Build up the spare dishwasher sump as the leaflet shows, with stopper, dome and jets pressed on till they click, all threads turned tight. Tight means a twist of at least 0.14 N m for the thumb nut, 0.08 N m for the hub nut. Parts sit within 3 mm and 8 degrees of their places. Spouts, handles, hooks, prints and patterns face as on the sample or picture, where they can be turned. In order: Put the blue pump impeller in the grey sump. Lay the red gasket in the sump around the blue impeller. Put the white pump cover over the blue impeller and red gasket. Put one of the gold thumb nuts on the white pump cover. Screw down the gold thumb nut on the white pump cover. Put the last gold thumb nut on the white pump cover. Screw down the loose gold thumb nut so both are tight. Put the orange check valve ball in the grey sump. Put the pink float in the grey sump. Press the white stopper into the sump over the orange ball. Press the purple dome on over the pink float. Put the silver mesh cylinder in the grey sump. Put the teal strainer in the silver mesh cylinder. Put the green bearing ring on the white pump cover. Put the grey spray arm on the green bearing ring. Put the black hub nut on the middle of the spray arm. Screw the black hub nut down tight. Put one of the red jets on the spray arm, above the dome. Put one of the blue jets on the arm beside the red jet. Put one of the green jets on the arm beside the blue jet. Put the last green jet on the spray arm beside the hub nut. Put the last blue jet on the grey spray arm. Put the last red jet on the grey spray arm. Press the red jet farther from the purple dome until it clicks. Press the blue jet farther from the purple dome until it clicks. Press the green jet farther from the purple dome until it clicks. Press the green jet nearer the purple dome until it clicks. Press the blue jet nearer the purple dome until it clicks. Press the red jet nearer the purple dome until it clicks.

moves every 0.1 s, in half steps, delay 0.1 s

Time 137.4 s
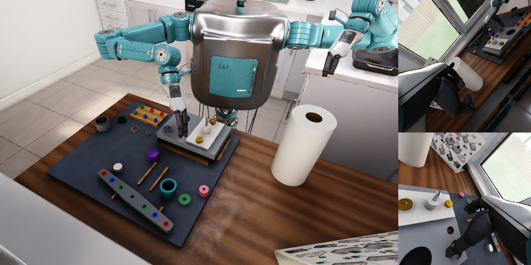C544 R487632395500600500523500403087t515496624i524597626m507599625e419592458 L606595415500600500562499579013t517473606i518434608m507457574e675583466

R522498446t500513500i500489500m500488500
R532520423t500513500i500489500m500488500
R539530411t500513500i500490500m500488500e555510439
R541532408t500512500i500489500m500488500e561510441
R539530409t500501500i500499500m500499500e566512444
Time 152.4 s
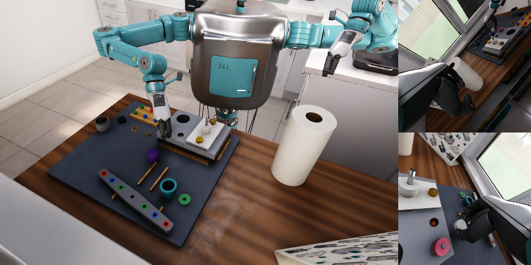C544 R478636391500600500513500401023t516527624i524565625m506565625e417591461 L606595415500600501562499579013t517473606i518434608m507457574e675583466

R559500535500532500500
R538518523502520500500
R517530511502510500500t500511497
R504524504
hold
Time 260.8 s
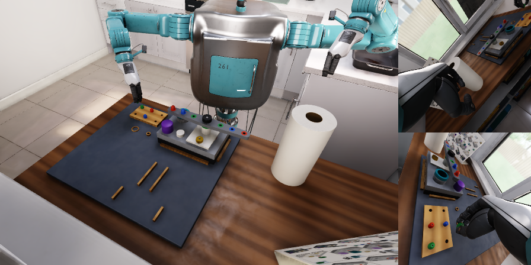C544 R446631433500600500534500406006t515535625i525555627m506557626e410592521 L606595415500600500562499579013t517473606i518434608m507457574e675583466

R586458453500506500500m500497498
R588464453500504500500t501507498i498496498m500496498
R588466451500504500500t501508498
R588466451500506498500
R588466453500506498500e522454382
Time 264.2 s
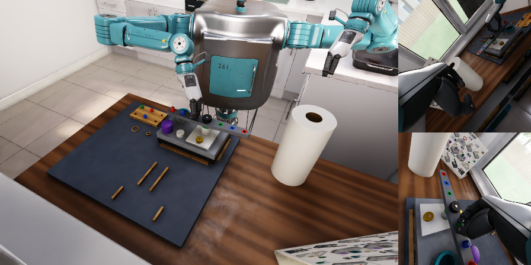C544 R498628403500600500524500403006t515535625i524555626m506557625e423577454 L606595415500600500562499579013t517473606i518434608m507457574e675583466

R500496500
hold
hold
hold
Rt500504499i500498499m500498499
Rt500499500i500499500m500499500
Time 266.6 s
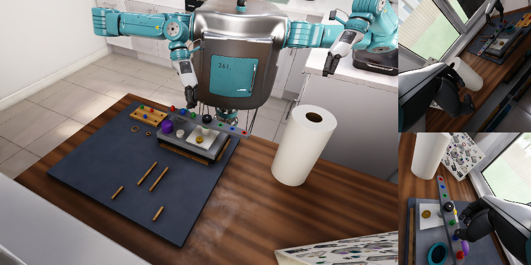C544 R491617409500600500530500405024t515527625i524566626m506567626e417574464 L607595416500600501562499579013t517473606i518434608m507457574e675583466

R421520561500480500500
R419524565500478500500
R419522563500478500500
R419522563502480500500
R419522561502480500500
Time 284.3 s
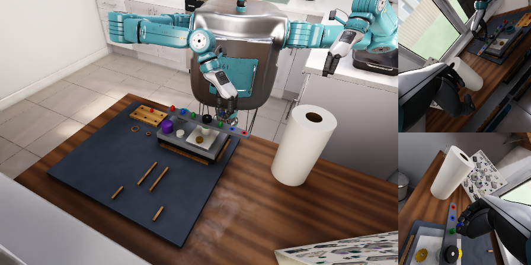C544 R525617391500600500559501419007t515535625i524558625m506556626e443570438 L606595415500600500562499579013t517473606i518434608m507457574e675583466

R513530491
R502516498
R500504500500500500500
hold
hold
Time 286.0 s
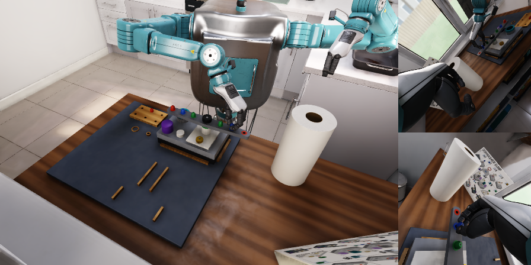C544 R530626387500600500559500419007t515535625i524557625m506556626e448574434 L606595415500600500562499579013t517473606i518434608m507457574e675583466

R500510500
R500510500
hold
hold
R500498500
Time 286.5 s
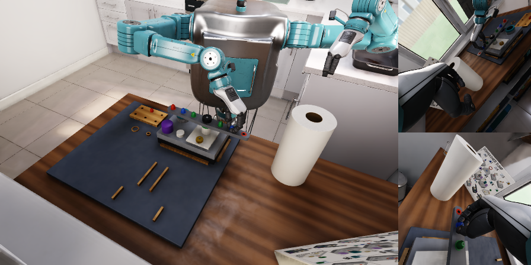C544 R530628387500600500559500419007t515535625i524558625m506556626e448575434 L606595415500600500562499579013t517473606i518434608m507457574e675583466

R500496500
R500496500
hold
hold
Rt500506498i500497499m500496498
Rt500502500i500499500m500499500
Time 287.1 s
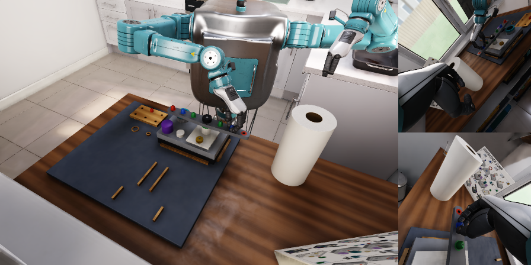C544 R530627387500600500559500419007t515535625i524558625m506556626e448575434 L606595415500600501562499579013t517473606i518434608m507457574e675583466

Rt500499500i500501500m500501500
Rt500499500i500502500m500501500
Rt500498500i500502500m500502500
Rt500498500i500503500m500503500
Rt500495499i500506500m500507499
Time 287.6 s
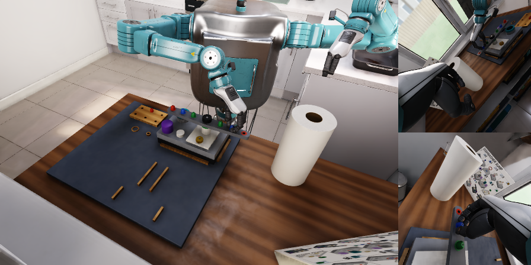C544 R530627387500600500559500419011t515533625i524559625m506558626e448575434 L606595415500600500562499579013t517473606i518434608m507457574e675583466

Rt500494499i500507500m500508499
Rt500496499i500504500
hold
hold
hold
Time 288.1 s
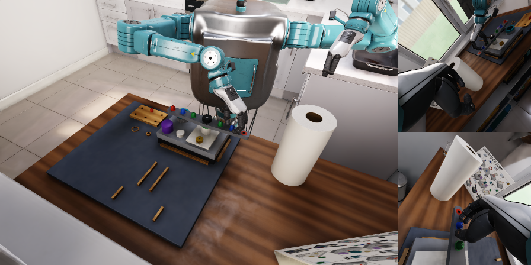C544 R530627387500600500559500419024t515527624i524566625m506567625e448575434 L606595415500600500562499579013t517473606i518434608m507457574e675583466

hold
R500480500
R494462504
R472460520500496500500e468478523
R445472539500492500500e441484539
R422486553500490500500e420496555
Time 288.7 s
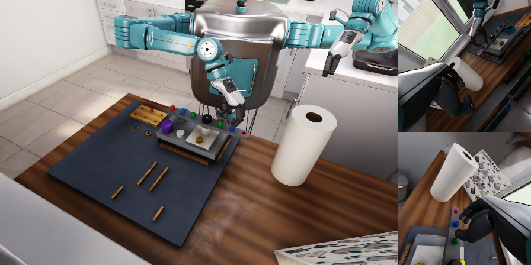C544 R526621390500600500560500420024t515527624i524566625m506567625e445572436 L607595415500600501562500579013t517473606i518434608m507457574e675583466

R415498559500488500500
R413502561500486500500
R413502561500486500500
R411502561502486500500
R411504561502488502500
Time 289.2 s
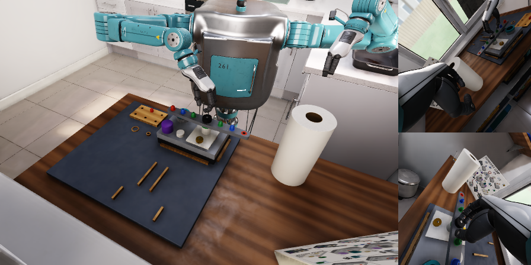C544 R504620406500600499569499428024t515527624i524566625m506567625e424575454 L606595415500600501562500579013t517473606i518434608m507457574e675583466

R411504563502488502500
R411504561502486500500
R411504561502486500500
R411504561500488502500
R411502561500488502500
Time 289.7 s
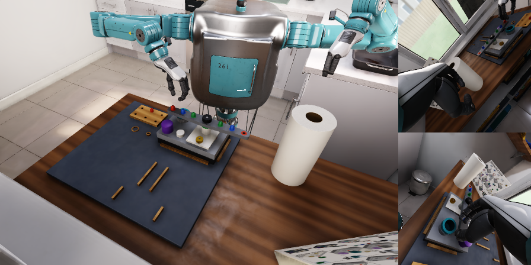C544 R481621422500600499577499436024t515527624i524566625m506567625e409582482 L606595415500600501562500579013t517473606i518434608m507457574e675583466

R411504561502486500500
R413512561502486500500
R414524557502488502500
R428548548502490502500e511526583 Le502500500
R445572537502492500500
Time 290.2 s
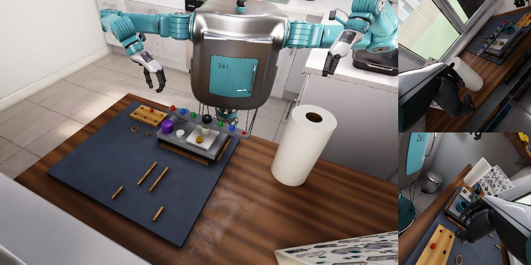C544 R457626439500600499584499445024t515527624i524566625m506567625e408590515 L606595416500600501562500579013t517473606i518434608m507457574e675583466

R468588523500494500500
R485592511
R494574502
R498550500
R500524500
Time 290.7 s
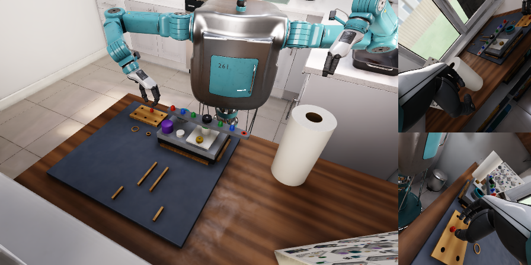C544 R453646442500600499585499448024t515527624i524566625m506567625e410591521 L606595415500600501562499579013t517473606i518434608m507457574e675583466

hold
hold
hold
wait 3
R500514500
R500530498502500500500
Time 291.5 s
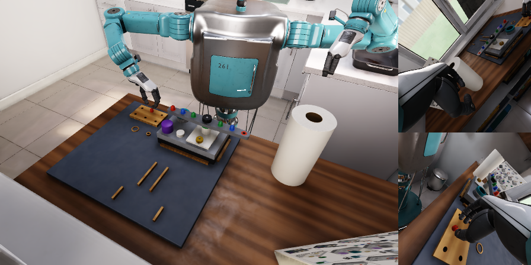C544 R453647443500600499585499448024t515527624i524566625m506567625e410591521 L606595415500600500562499579013t517473606i518434608m507457574e675583466

R498536498
R500532500
R500518500
hold
hold
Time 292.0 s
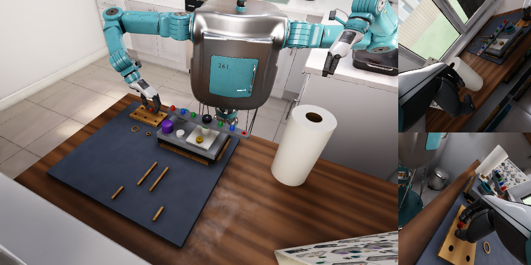C544 R453654442500600500585500448024t515527624i524566625m506567625e409591519 L606595415500600500562499579013t517473606i518434608m507457574e675583466

hold
Rt500505500i500496500m500495500
hold
Ri500496500m500495500
Rt500504500i500496500m500495500
Rt500504500i500496500m500495500
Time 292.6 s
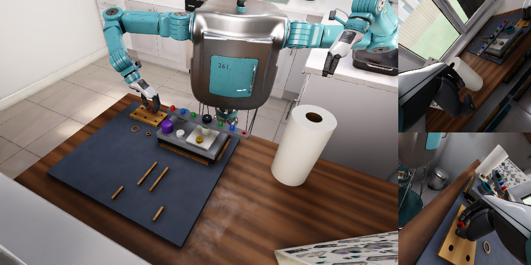C544 R452654442500600500585500448015t515531624i524562625m506561625e409591519 L606595415500600500562499579013t517473606i518434608m507457574e675583466

Rt500504500i500495500m500495500
Rt500505500i500495500m500495500
Rt500501500i500499500m500499500
Rt501505498i499499499m500498498
Rt501507498i499498499m500497498
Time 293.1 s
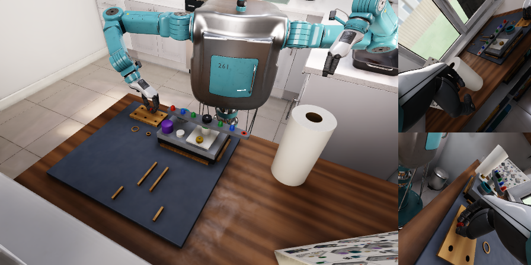C544 R453654442500600500585500448009t515533625i524558625m507557626e409591519 L606595415500600500562499579013t517473606i518434608m507457574e675583466

R500492500t501507498
R500472500i499496499
R502446500m499496499
R504420498
R515408489e495500486
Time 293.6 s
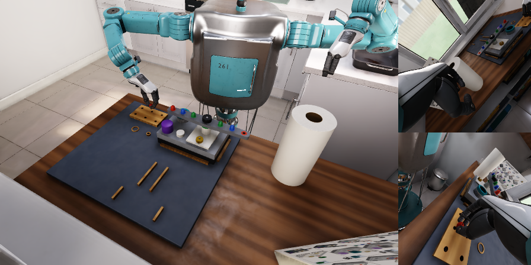C544 R453644442500600500585500448007t515535624i524558625m506556625e409590520 L606595415500600500562499579013t517473606i518434608m507457574e675583466

R532408477e491498463
R553422464500502500500
R571444454500504500500
R582464447500504500500
R588476443500504500500
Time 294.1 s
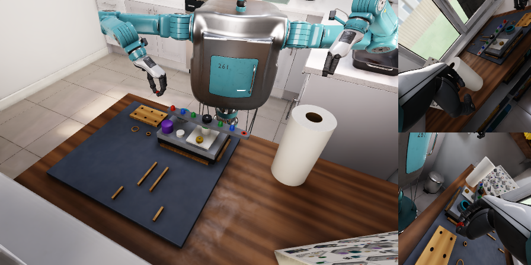C544 R465626434500600500584500446007t515534624i524558625m506556625e407588508 L606595415500600500562499579013t517473606i518434608m507457574e675583466

R589482441e509468385
R589486441500504498500t499506498e521466388
R589486441e531466389
R589486441498504500500
R587486441498506500500
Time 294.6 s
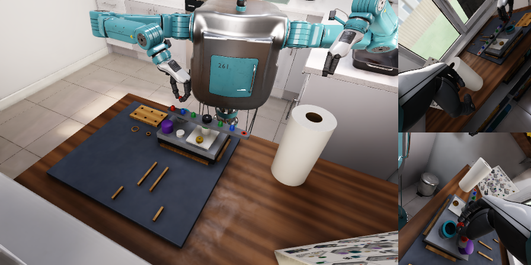C544 R491621416499600501582501443007t515534624i524557625m506556626e413579471 L606595415500600501562499579013t517473606i518434608m507457574e675583466

R587484441
R588484443500504498500
R590484443e569474416
R589486441498504500500e574472426
R589484441498504500500e581478429
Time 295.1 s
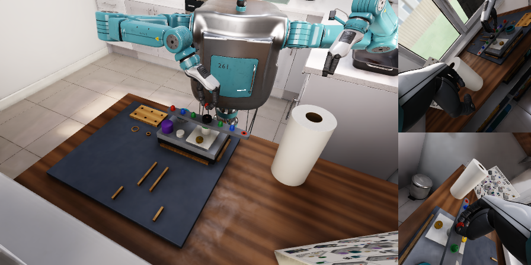C544 R512618402500600501581501441007t514534624i524557625m506556626e426573452 L606595415500600500562499579013t517473606i518434608m507457574e675583466

R587484441498504500500e583486437
R587486441498504498500e586488445
R582498445498504498500e584492453
R572518450498504500500
R551534464
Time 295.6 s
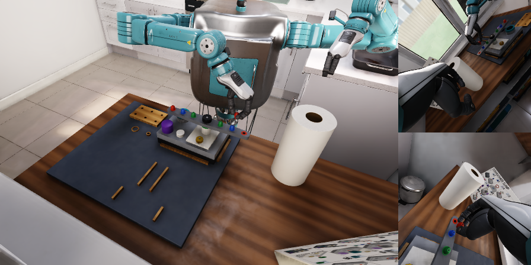C544 R535615387500600500578501438007t514534624i524557625m506556626e449569435 L606595415500600501562499579013t517473606i518434608m507457574e675583466

R525542482
R505532494
R500516500
hold
hold
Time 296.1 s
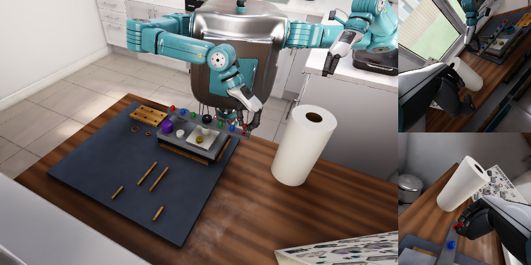C544 R540623383499600500578500437007t514534624i524557625m506556626e456573431 L606595415500600500562499579013t517473606i518434608m507457574e675583466

hold
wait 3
R500502498
R500506496502500498500
R500510496
R500512496
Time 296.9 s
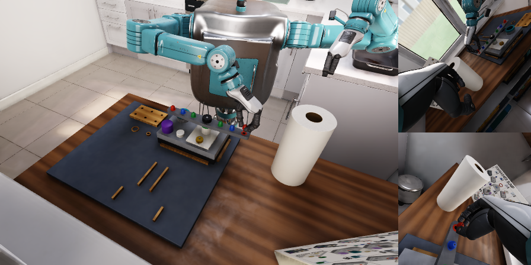C544 R540624383500600501578500437007t514534624i524557625m506556626e456574431 L606595415500600501562499579013t517473606i518434608m507457574e675583466

R500512498
R500512500
R500510500
R500510500
R500512500
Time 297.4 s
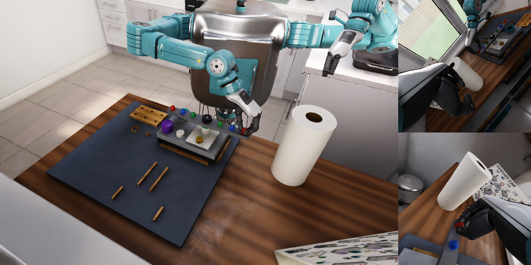C544 R540626383500600501578500437007t514534624i524557625m506556626e456575430 L606595415500600500562499579013t517473606i518434608m507457574e675583466

R500512500
R500510500
hold
R500498500
R500492500
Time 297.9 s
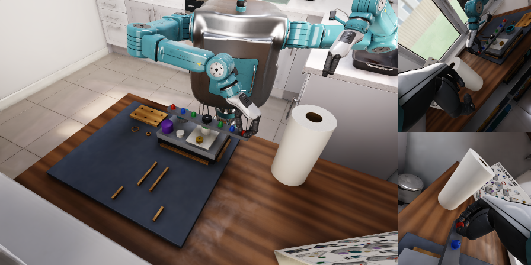C544 R540629383500600501578500437007t515535624i524557625m506556626e456576430 L606595415500600501562499579013t517473606i518434608m507457574e675583466

hold
R500496500
hold
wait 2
Rt500503499i500498499m500498499
Rt500501500i500499500m500499500
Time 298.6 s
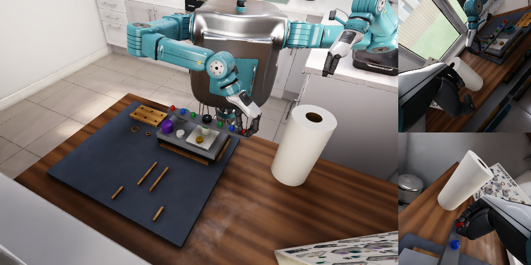C544 R540627383500600501578500437007t514534624i524557625m506556626e456576430 L606595415500600500562499579013t517473606i518434608m507457574e675583466

Rt500499500i500501500m500501500
Rt500499500i500502500m500502500
Rt500498500i500503500m500503500
Rt500497500i500503500m500503500
Rt500494500i500507500m500508500
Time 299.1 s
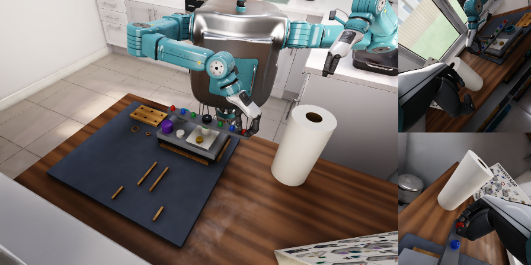C544 R540627383500600501578500437011t514532624i524559625m506558626e456576430 L606595415500600500562499579013t517473606i518434608m507457574e675583466

Rt501496500
hold
hold
hold
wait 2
R500488500498500498500
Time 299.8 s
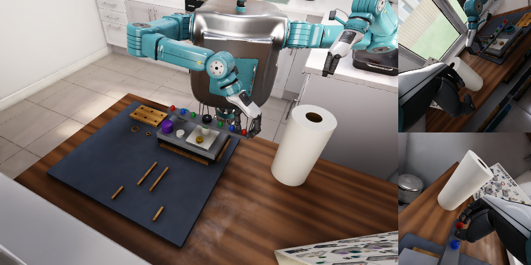C544 R540627383500600501578500437024t515527624i524566625m506566626e456576430 L606595415500600500562499579013t517473606i518434608m507457574e675583466

R498476500496500496500
R496474500491500491500e481490510
R496480498487500483500e467496515
R494486498484500479500e463506515
R494490498484500481500e467514513
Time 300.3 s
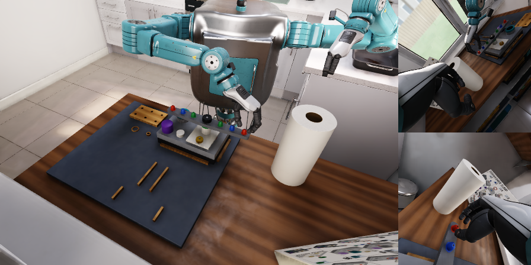C544 R539622382509599493577488438024t515527624i524566625m506566626e452574432 L606595415500600500562500579013t517473606i518434608m507457574e675583466

R496492498489500485500
R498494500493500489500
R500496500496500494500
R500498500
hold
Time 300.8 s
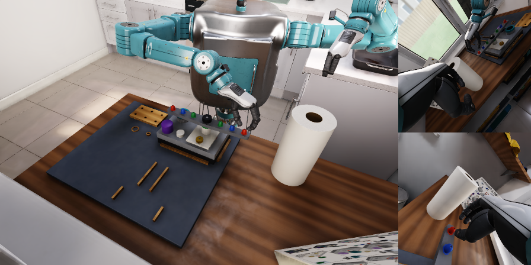C544 R539620382519597485575475439024t515527624i524566625m506566626e446577435 L606595415500600500562499579013t517473606i518434608m507457574e675583466

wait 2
Rt515505500i501511501m501505501
Rt538523492i502535498m501528504
Rt548542477i503560485m500560496
Rt535555462i501558475m498572480
Rt503557456i500536479
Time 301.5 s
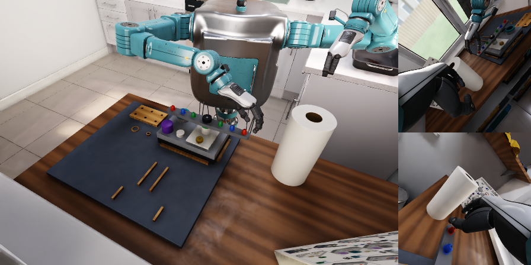C544 R539621382519597485576476439041t561557611i527615619m507611628e446577435 L606595415500600500562499579013t517473606i518434608m507457574e675583466

Rt487538470i500515488
Rt489516488i500507494m499510491
Rt496500502i496493507m499498501
Rt498486510i491463523m499460518
Rt490472513i491430526m500412505
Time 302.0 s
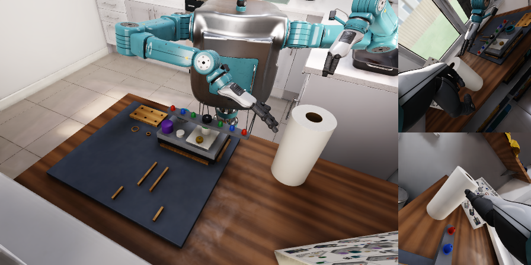C544 R539620382519597485576476439024t558601577i524635606m504645610e446577435 L606595415500600500562499579013t517473606i518434608m507457574e675583466

Rt479461508i495428514m502408468
Rt469456498i500444500m502442450
Rt476468495i501474496
Rt485484496i500492498
Rt493495496i500496499m500499496
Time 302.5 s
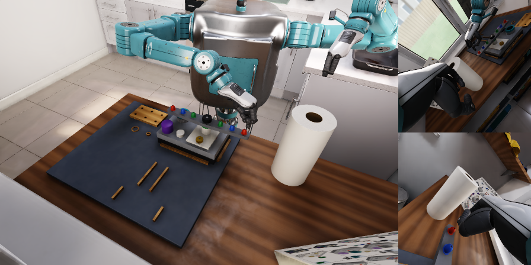C544 R539621382519597485576476439000t529550586i517552626m506544578e446577435 L606595415500600500562499579013t517473606i518434608m507457574e675583466

R500502500t497498497
R500508498t499499497i500498499
R500512498t499499498
R500510500t499500498
Ri500499500
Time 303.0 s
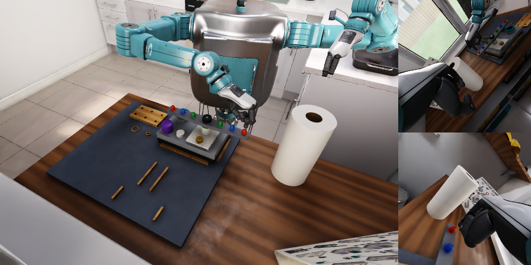C544 R539622381519597485576476439000t522544581i517547624m506544574e446578435 L606595415500600500562499579013t517473606i518434608m507457574e675583466

Ri500498500
Ri500499500
Ri500501500
hold
hold
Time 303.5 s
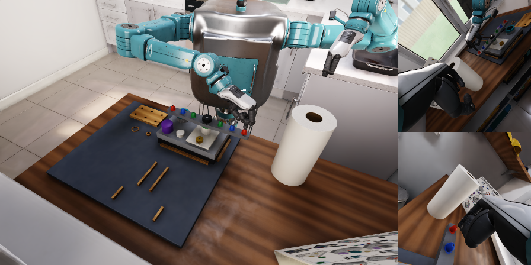C544 R539622382519597485576476439000t521544580i517547624m506544574e446578435 L606595415500600500562499579013t517473606i518434608m507457574e675583466

R500506502
R500512506i500502501
R500516506502500500500
R500516502
R502518500
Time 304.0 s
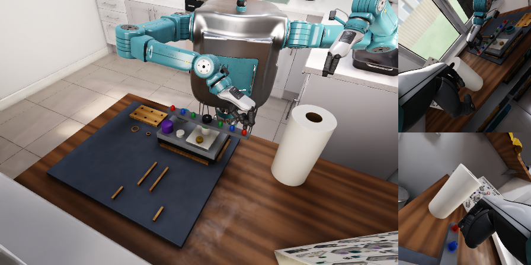C544 R539625382519597485575476439000t521544580i518547624m506544574e445580434 L606595415500600500562499579013t517473606i518434608m507457574e675583466

R502518500
R500520500i499501500
R498524500
R498524500
Ri499502501
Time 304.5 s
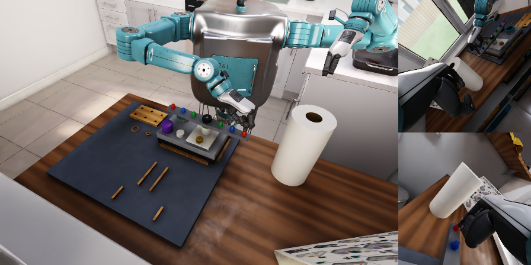C544 R540627382520597484575475439000t521544580i517547624m506544574e445581434 L606595416500600500562500579013t517473606i518434608m507457574e675583466

hold
hold
hold
R498512500
R498500500
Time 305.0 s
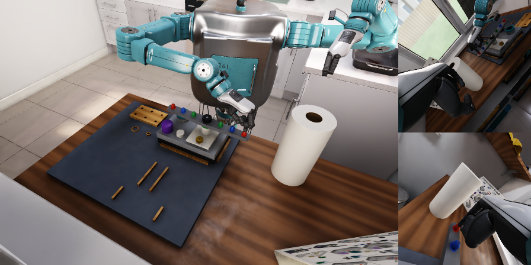C544 R540626382520597484575474439000t521544580i517548624m506544574e445581434 L606595416500600500562500579013t517473606i518434608m507457574e675583466

R498488498
R496478500
R479476508e481480514
R461484515i500499500
R455494518
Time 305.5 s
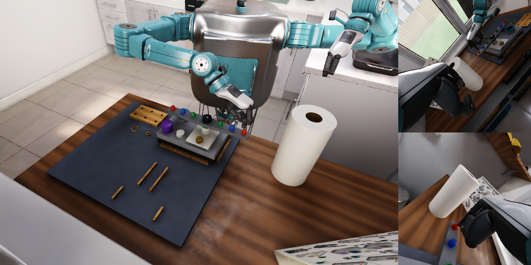C544 R535622384519597485575476439000t521544580i517549625m506544574e442578437 L607595415500600501562500579013t517473606i518434608m507457574e675583466

R463500515
R479502508
hold
hold
hold
hold
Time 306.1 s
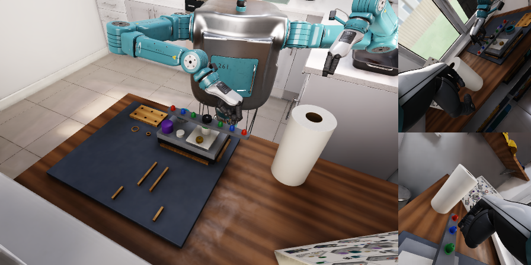C544 R530622386519597485575476439000t521544580i517547624m506544574e437578440 L606595415500600500562500579013t517473606i518434608m507457574e675583466

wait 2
R498506504
R499512508498500500500
R499516508
R498516502
R500516500
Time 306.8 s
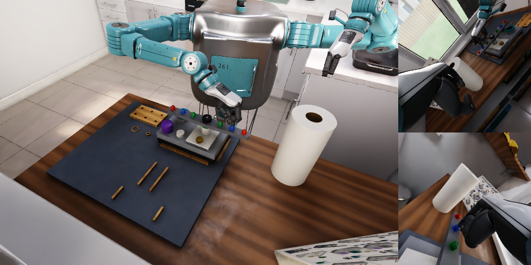C544 R530625387519597484576476439000t521544580i517547624m506544574e437580440 L606595415500600500562499579013t517473606i518434608m507457574e675583466

R500518500
R500520500
R498524500
R498526500i500502501
hold
